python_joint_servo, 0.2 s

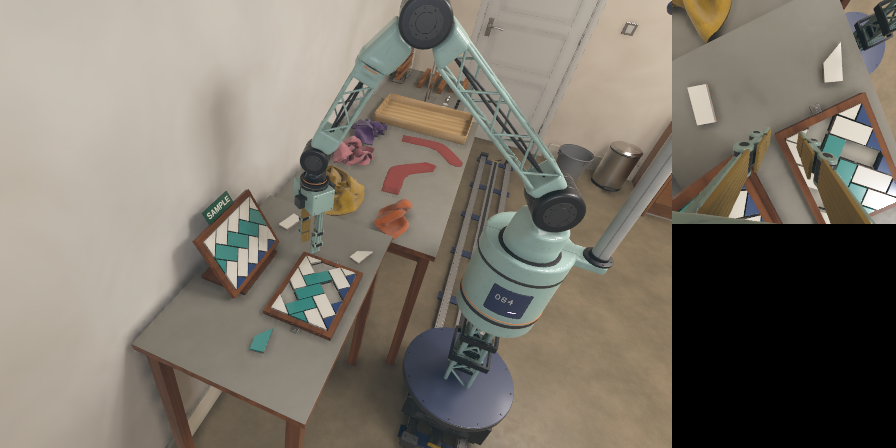R joints 75 44 113 2 23 136, 214 -680 81, 1 1 -100, 54 84 2, 52. Torso joints 227. Base. Camera 1214 -274 1084, -73 -23 -65, -38 92 10
arm.servo_j([1.314, 0.761, 1.978, 0.036, 0.409, 2.370])
arm.gripper.move(0.052)
torso.move(0.227)
base.move(0.000, 0.000, 0.000)

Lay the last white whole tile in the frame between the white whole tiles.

arm.servo_j([1.379, 0.786, 1.902, 0.003, 0.454, 2.236])
